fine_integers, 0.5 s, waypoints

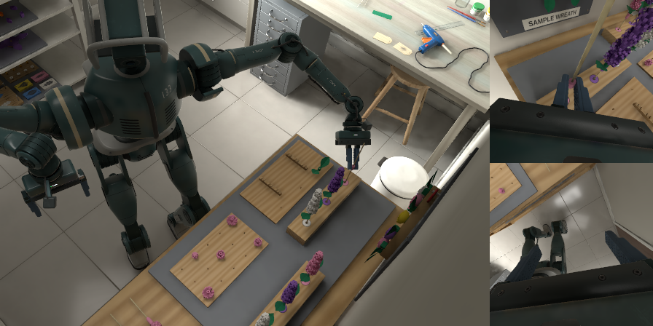R 313 -314 385, 0 0 -100, 0 -100 0, 110. L 483 570 156, 72 -39 -57, -47 -88 0, 11. Base. Camera 980 -279 1369, -46 35 -82, 51 85 8
31274,-31389,38532,31415,-11,17,11000,48284,56990,15615,25203,-6382,13213,1075,0,0,0

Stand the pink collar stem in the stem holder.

31282,-31391,38520,31416,-11,7,11000,47930,57324,12031,25268,-6286,13209,920,-18,4,0
